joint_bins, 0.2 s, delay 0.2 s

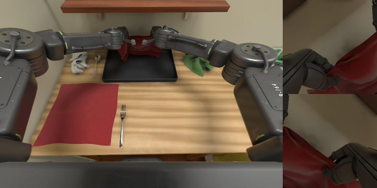R joints 83 20 -97 67 23 -43 82, 749 -65 985, 45 8 -89, 89 3 46, 0, tips 17 38 102, 22 50 106, 3 49 105, -11 44 103, -23 44 92. L joints 92 21 -113 69 25 -37 99, 748 82 984, 45 -13 -88, -89 0 -46, 2, tips 16 -32 105, 20 -48 105, 4 -46 105, -11 -46 103, -23 -44 92. Torso joints 735. Base. Head 0 57. Camera 126 0 1391, 54 0 -84, 0 -100 0

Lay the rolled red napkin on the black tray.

127 128 127 127 136 128 123 0 128 128 128 128 128 128 128 128 128 128 128 128 128 128 128 127 127 126 127 137 130 123 0 128 128 128 128 128 128 128 128 128 128 128 128 128 128 128 128 128 128 128 128 128
